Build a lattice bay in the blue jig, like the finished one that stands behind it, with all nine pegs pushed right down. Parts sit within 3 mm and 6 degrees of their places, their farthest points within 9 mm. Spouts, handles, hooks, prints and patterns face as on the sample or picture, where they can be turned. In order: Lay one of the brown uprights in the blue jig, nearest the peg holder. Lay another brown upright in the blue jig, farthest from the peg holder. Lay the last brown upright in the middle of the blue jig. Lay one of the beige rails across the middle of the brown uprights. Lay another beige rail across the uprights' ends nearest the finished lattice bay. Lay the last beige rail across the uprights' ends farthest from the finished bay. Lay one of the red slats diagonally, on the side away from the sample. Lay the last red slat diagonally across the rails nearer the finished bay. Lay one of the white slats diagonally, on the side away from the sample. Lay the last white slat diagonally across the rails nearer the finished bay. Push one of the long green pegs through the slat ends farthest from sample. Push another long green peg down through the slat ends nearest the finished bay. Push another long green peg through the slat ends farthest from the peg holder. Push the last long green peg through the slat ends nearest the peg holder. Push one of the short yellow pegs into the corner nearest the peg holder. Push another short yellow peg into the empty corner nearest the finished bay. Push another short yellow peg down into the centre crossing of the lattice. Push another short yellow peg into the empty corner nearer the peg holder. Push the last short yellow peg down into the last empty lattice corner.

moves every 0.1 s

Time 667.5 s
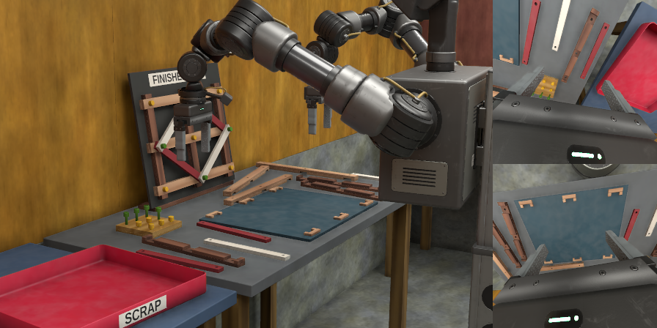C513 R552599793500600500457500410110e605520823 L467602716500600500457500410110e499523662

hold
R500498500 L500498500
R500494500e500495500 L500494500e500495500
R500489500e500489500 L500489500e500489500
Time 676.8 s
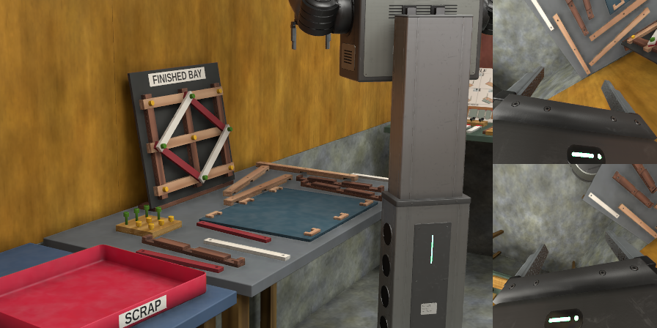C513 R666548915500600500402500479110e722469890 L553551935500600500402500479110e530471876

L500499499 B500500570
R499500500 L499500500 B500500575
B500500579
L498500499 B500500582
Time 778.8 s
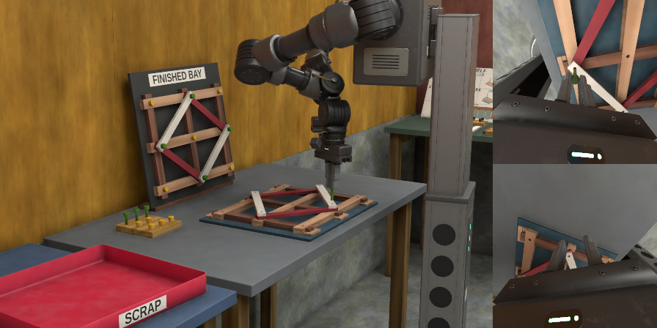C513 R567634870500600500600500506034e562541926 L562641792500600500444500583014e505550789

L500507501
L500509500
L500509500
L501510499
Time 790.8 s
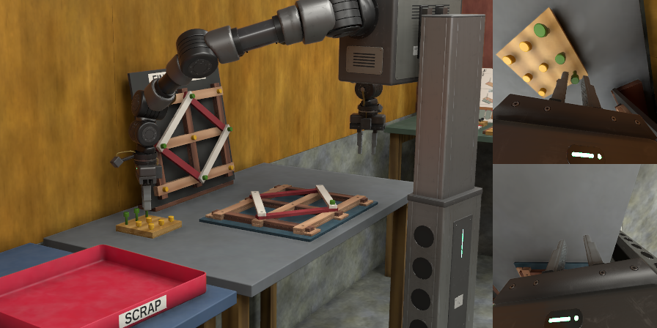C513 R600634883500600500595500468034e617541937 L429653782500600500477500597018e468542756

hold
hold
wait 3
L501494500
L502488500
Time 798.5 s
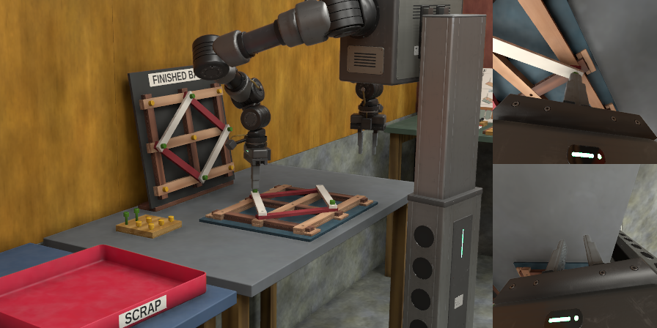C513 R600634883500600500595500468034e617541937 L506650827499600500476500597000e475547787

L499489499
L494478496
L487472491500500500526
L474477482
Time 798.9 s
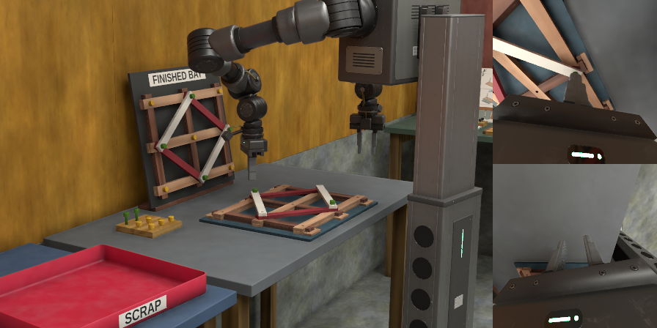C513 R600634883500600500595500468034e617541937 L503641825500600500476500597003e472542784

L461485475
L453494470e487483458
L451498469
L451500469
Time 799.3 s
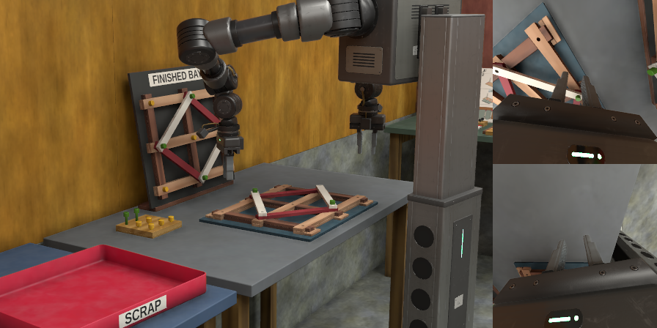C513 R600634883500600500595500468034e617541937 L484639812500600500476500597026e467535767

L452500469
L452500470
L452501469
L452501470e500493475
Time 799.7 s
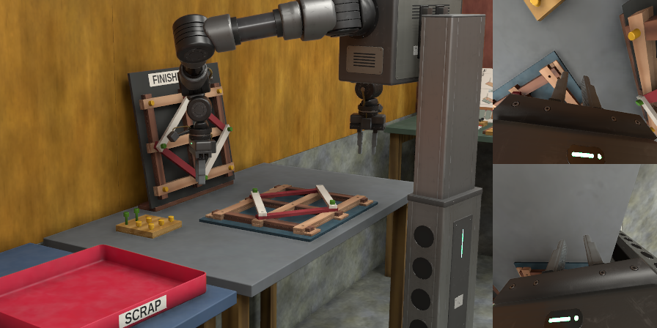C513 R600634883500600500595500468034e617541937 L464639799500600500476500597026e466532752

L452501470e500493480
L452501470e501495483
L453501469e501497487
L452501470e501498493
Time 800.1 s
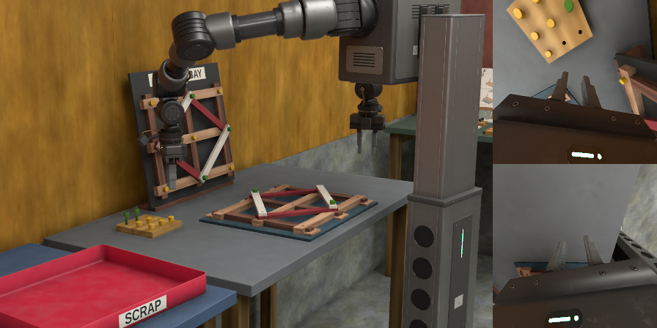C513 R600634883500600500595500468034e617541937 L444640786500600500476500597026e466530745

L452503470
L456507472
L462510476
L472514482
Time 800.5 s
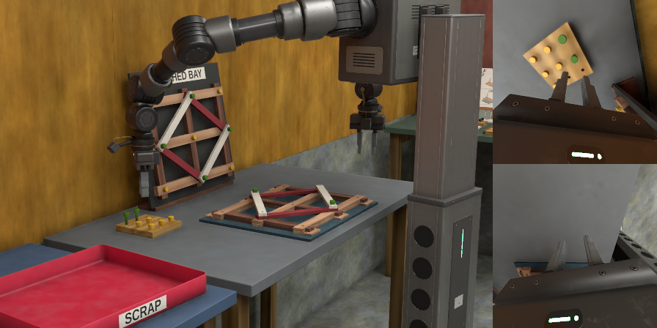C513 R600634883500600500595500468034e617541937 L426643775500600500476500597026e466533747

L482516489
L491515495
L497511498
L500506500
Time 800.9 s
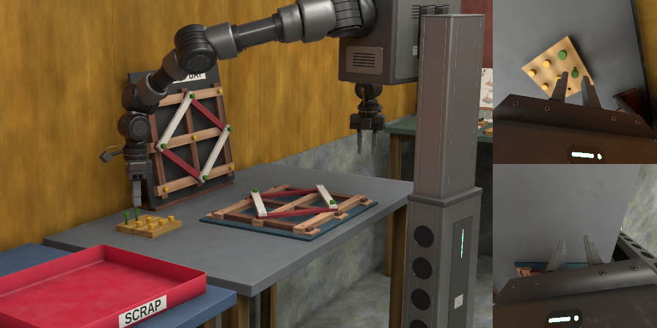C513 R600634883500600500595500468034e617541937 L423648773500600500476500597026e467539751

hold
hold
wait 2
L500502500
L500505500
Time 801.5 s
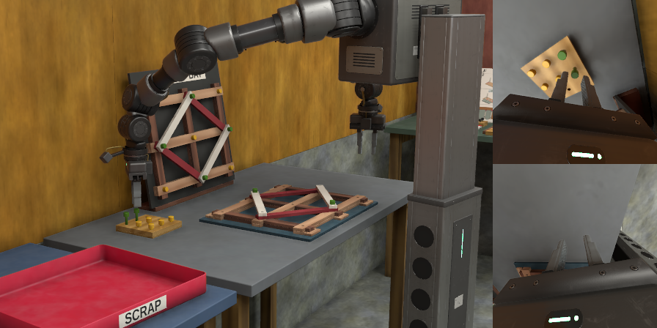C513 R600634883500600500595500468034e617541937 L423649773500600500476500597026e467540752

L500509500
L500511500
L500510500
L501506500
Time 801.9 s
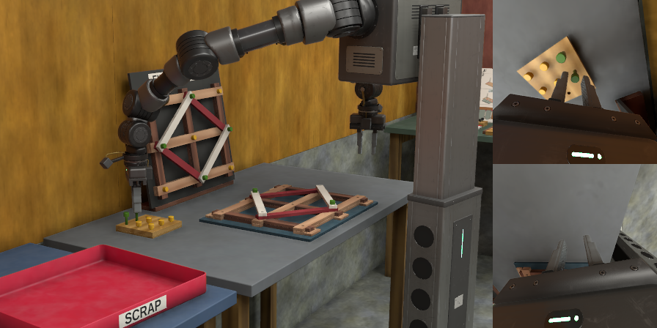C513 R600634883500600500595500468034e617541937 L423653773500600500476500597026e468543754

L500502500
hold
hold
L500500500500500500474
hold
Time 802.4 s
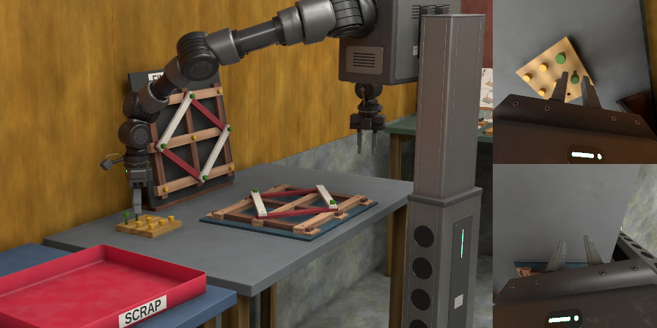C513 R600634883500600500595500468034e617541937 L423653773500600500476500597026e468544754

hold
hold
hold
hold
L500495500
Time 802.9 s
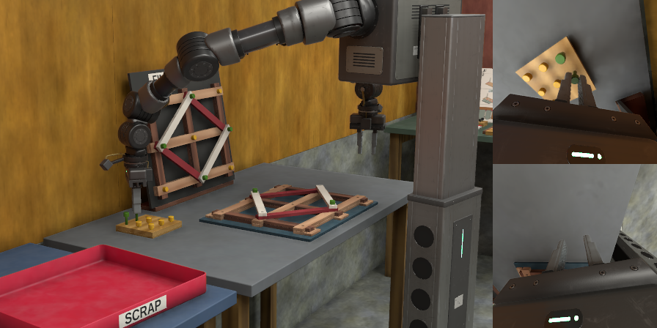C513 R600634883500600500595500468034e617541937 L423653773500600500476500597014e468544754

L501488500
L505479502
L511473506
L524474513
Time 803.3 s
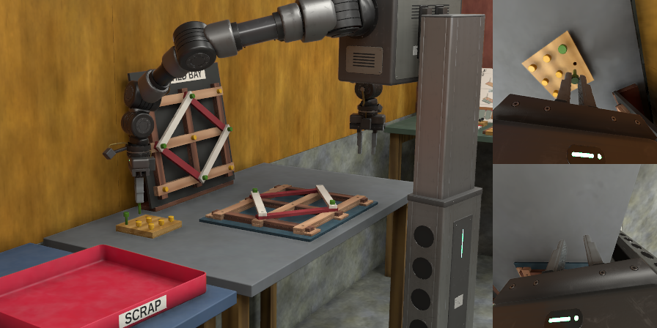C513 R600634883500600500595500468034e617541937 L426644775499600500476500597014e467537749

L538479521e497478483
L547487525
L550492527
L550495527
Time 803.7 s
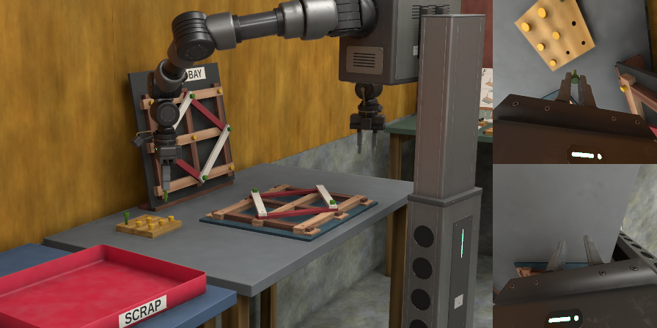C513 R600634883500600500595500468034e617541937 L445639785499600500476500597014e466530743

L550496527
L549497526
L550496527e498500518
L550496528
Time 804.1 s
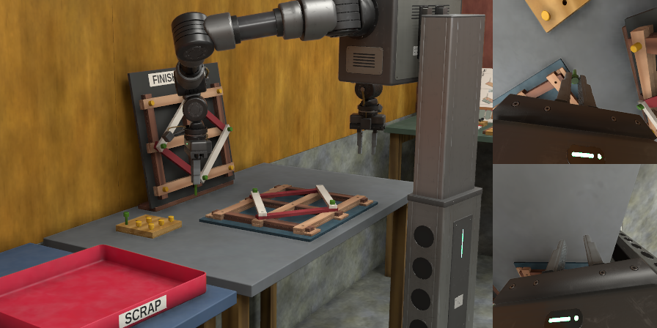C513 R600634883500600500595500468034e617541937 L466638797499600500476500597014e466531747

L550496527
L550497526
L549497526
L549497527
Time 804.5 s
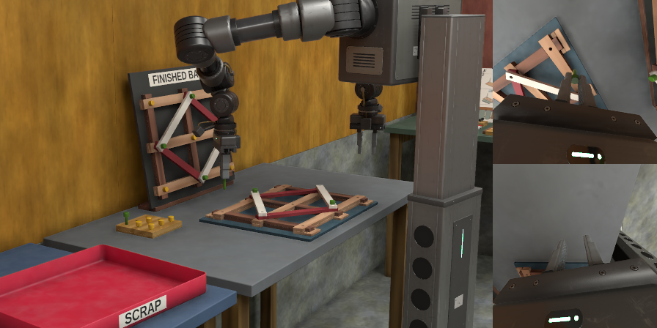C513 R600634883500600500595500468034e617541937 L486636808499600500476500597014e466533759

L550497526e506507544
L550496527e508506547
L550496528e511507549
L550497527e515508551
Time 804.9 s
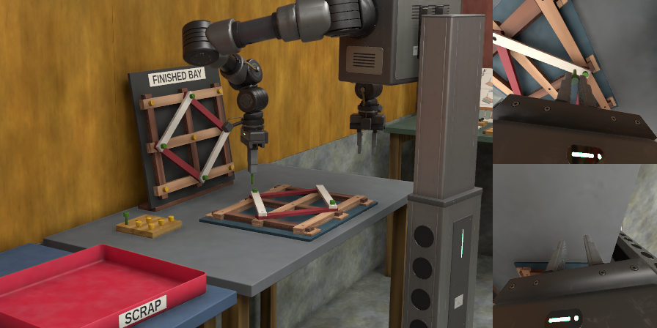C513 R600634883500600500595500468034e617541937 L507635819500600500476500597014e469537778

L550496527
L550496526
L550496526
L550497527e532499556
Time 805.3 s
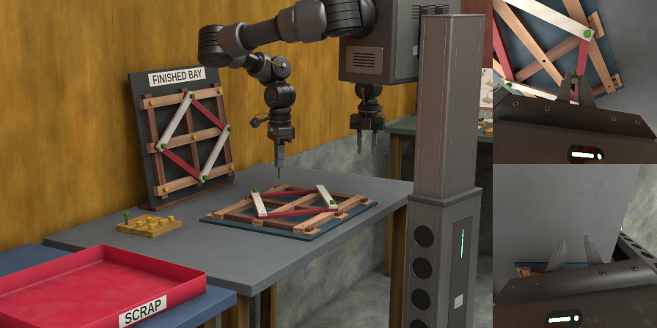C513 R600634883500600500595500468034e617541937 L527633830500600500476500597014e478540800

L550497527e536492557
L549497527e539496551
L549499526e540502544
L545503524e539501538
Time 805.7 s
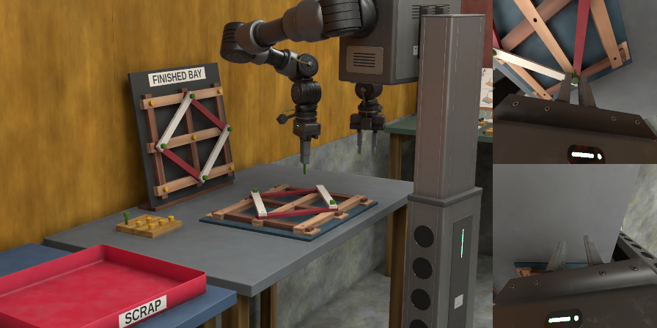C513 R600634883500600500595500468034e617541937 L548633842500600500476500597014e494539821

L539508520e536505530
L528513514e527511518
L516517508e516515507
L507516504
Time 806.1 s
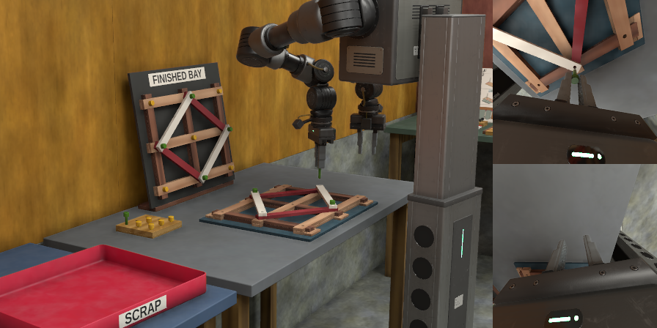C513 R600634883500600500595500468034e617541937 L558639847500600500476500597014e506542830

L502511501
L500505499
L499502500
hold
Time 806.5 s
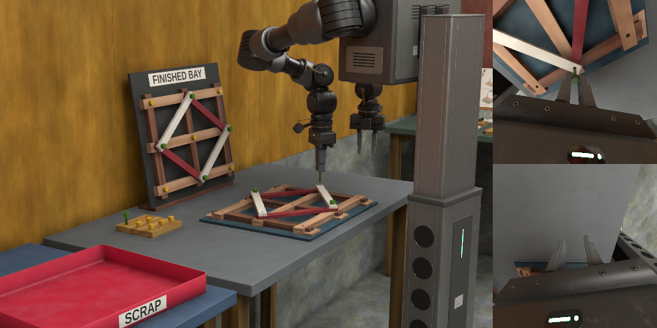C513 R600634883500600500595500468034e617541937 L558641847500600500476500597014e507545830

L500500500
hold
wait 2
L500503500
L500507499
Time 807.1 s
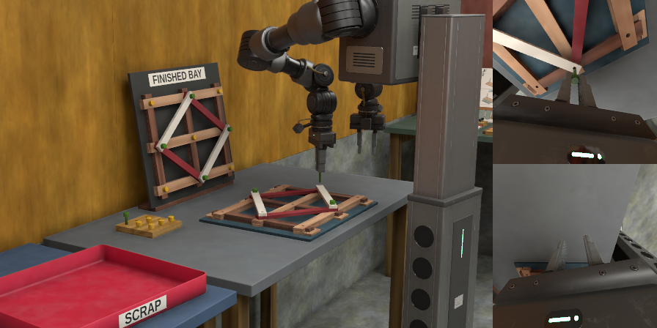C513 R600634883500600500595500468034e617541937 L558641847500600500476500597014e507545830

L500509499
L500509499
L500510500
L500511501
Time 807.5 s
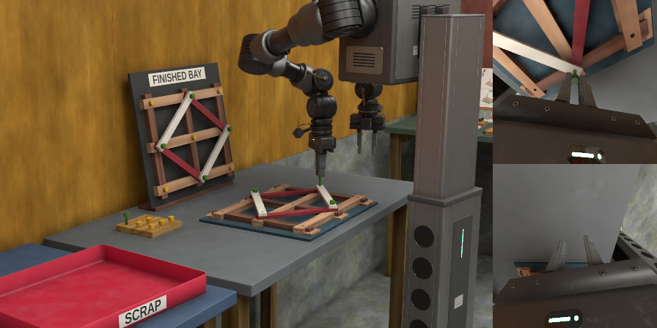C513 R600634883500600500595500468034e617541937 L558645847500600500476500597014e507548829

L500513500
L500515500
L499516499
L499516499
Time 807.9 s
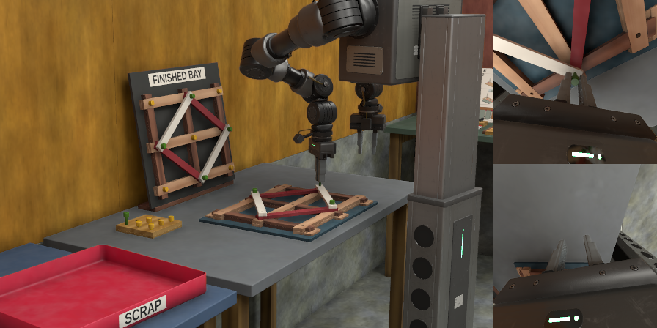C513 R600634883500600500595500468034e617541937 L558650848500600500476500597014e508552828

L499513499
L500510499
L500507499
hold
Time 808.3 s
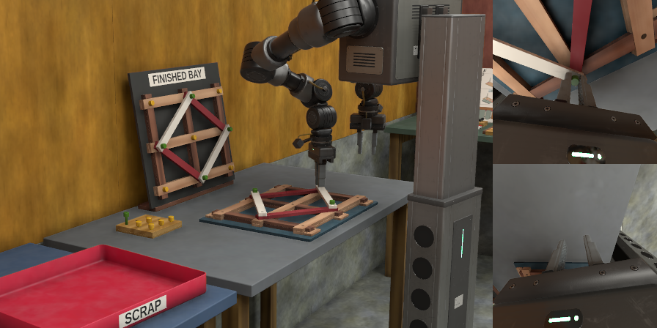C513 R600634883500600500595500468034e617541937 L558653847500600500476500597014e509554828

hold
L500502500
L500500500500500500510
L500499500500500500508
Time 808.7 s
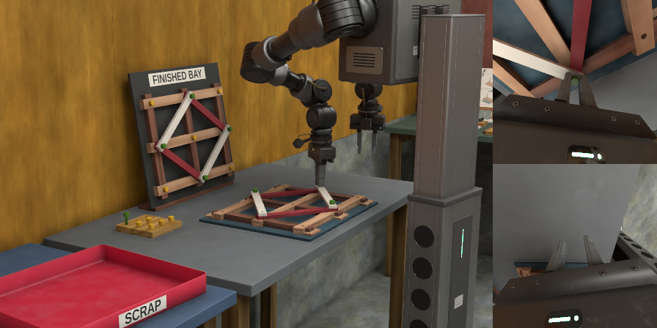C513 R600634883500600500595500468034e617542937 L558653847500600500476500597023e509554828

hold
hold
hold
L500497500
L500495500
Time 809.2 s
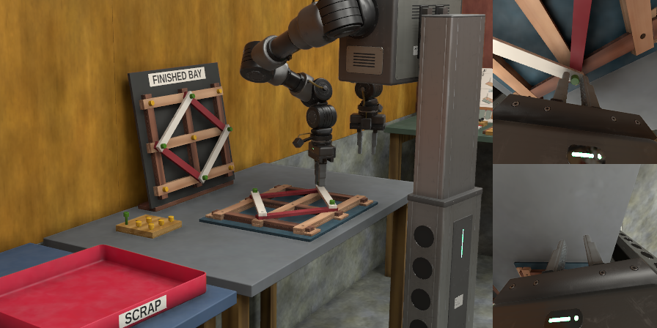C513 R600634883500600500595500468034e617541937 L558652848500600500476500597022e509553828

L500491499
L500489499
L500490499
L500494499
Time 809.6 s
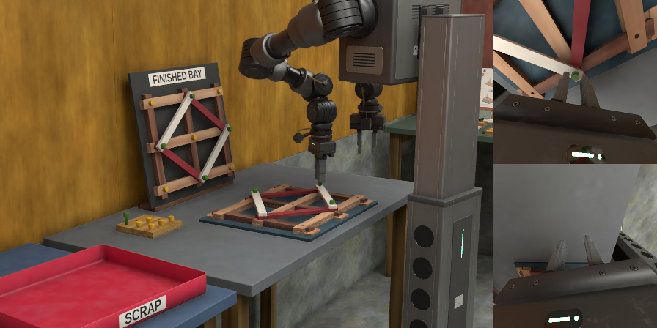C513 R600634883500600500595500468034e617541937 L558648847500600500476500597022e508551828

hold
hold
L500500500500500500478
hold
hold
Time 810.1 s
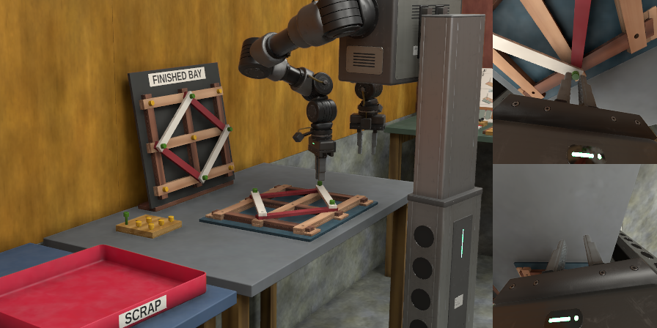C513 R600634883500600500595500468034e617541937 L558648847500600500476500597007e507550828

hold
hold
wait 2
L500502500
L500505500
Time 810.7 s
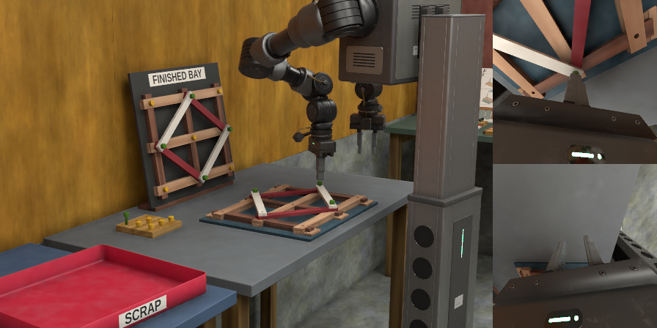C513 R600634883500600500595500468034e617541937 L558648847500600500476500597000e508551828

L500509500e502503500
L500510500
L500509500
L500509500
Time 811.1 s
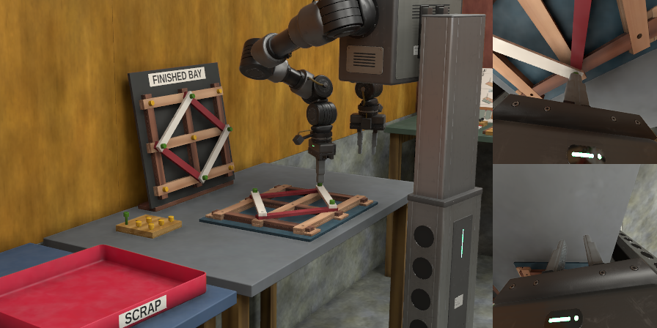C513 R600634883500600500595500468034e617541937 L558650847500600500476500597000e508551828

L500510500
hold
hold
L500499500
L499489499
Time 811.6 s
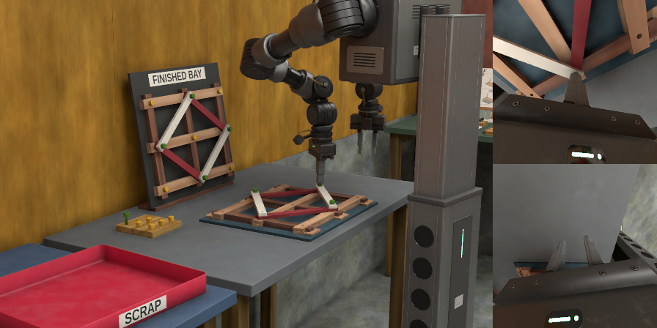C513 R600634883500600500595500468034e617542937 L558650847500600500476500597000e508551829

L493478496
L485472491500500500526
L471477482
L458485475e460483472
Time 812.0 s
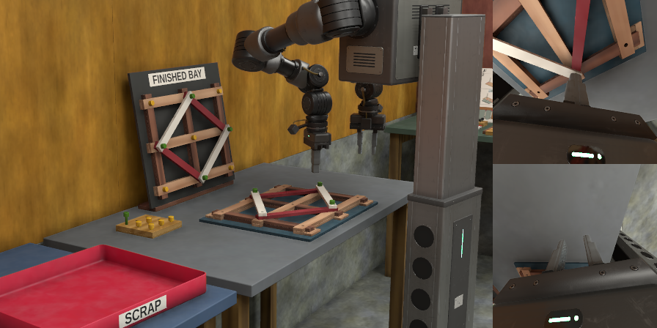C513 R600634883500600500595500468034e617541937 L552640844500600500476500597000e501544826

L450493471e456485463
L448498471e457489457
L450500471e461491454
L450501470e464491451
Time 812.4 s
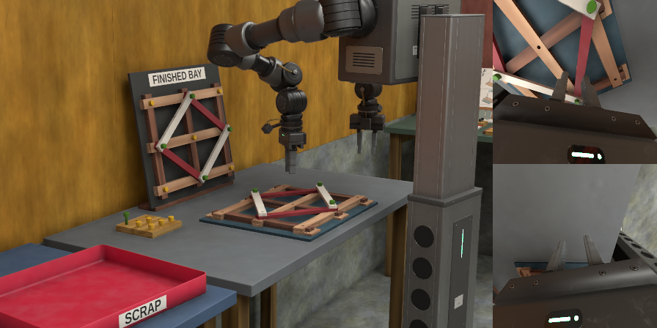C513 R600634883500600500595500468034e617541937 L531639831500600500476500597026e483540809

L449500470e467490448
L450501470e471490447
L449501470e475489446
L449501470e479488446
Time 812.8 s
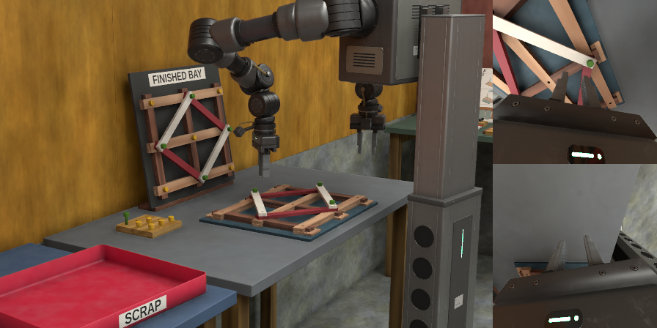C513 R600634883500600500595500468034e617541937 L510639819500600500476500597026e471535786

L450500471e484489448
L451500471e488489450
L450500471e491490451
L449501471e495497449
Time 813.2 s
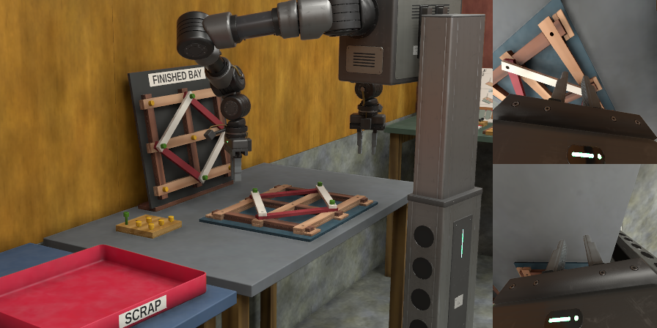C513 R600634883500600500595500468034e617541937 L489639806500600500476500597026e466531765

L449501471e498499453
L449501470e500497461
L450501471e500492469
L450500471
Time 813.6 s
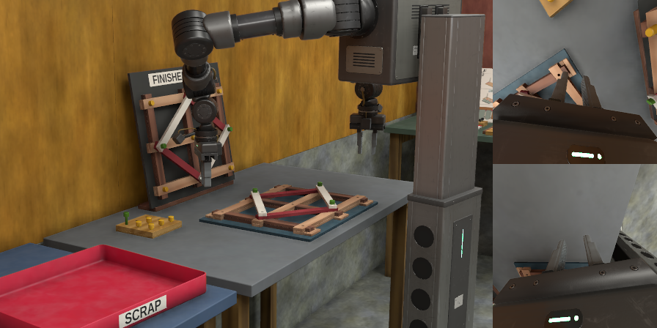C513 R600634883500600500595500468034e617541937 L468640794500600500476500597026e465529748

L450500471
L449500471
L450501471e503504486
L450501470
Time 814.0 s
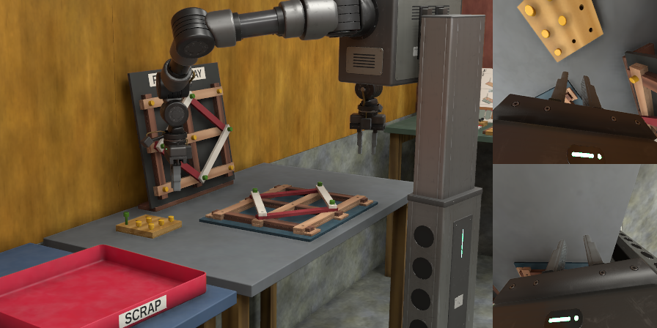C513 R600634883500600500595500468034e617541937 L447640782500600500476500597026e466529740

L450502470
L450503472
L454505474
L459508477
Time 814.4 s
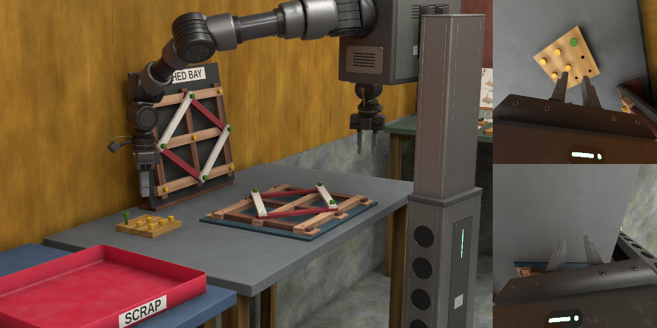C513 R600634883500600500595500468034e617541937 L427641770500600500476500597026e467532742

L469514482
L479517488
L489515494
L496511498
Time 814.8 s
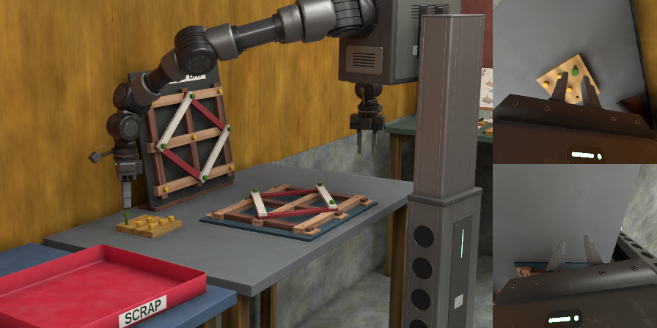C513 R600634883500600500595500468034e617541937 L417647764500600500476500597026e467540751

hold
L501502500
hold
hold
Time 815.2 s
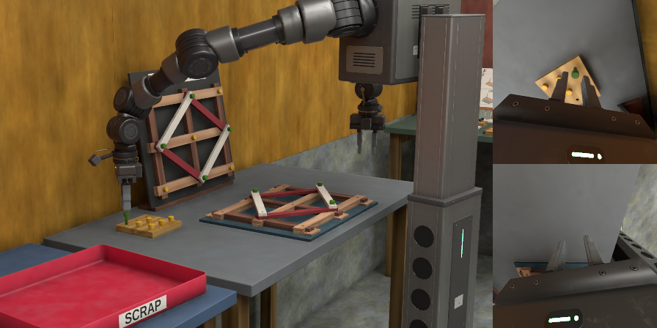C513 R600634883500600500595500468034e617541937 L417649764500600500476500597026e468542751

hold
L500502500
L500505500
L500509500
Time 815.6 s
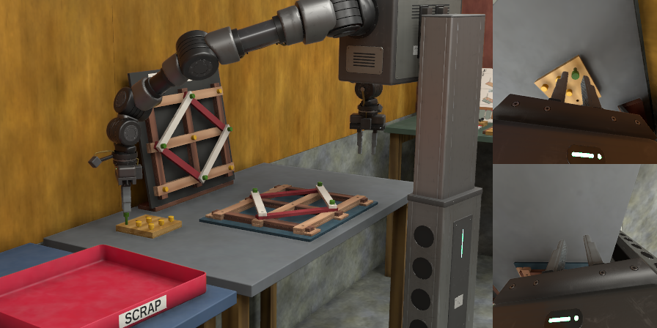C513 R600634883500600500595500468034e617541937 L417650764500600500476500597026e468543752

L500511500
L500510501
L500506501
hold
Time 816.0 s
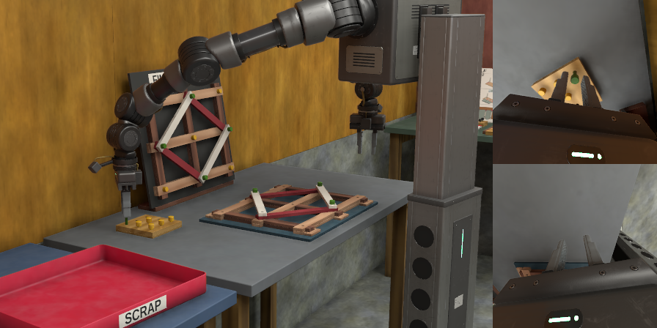C513 R600634883500600500595500468034e617541937 L417653764500600500476500597026e469547755

hold
L500500500500500500474
hold
hold
hold
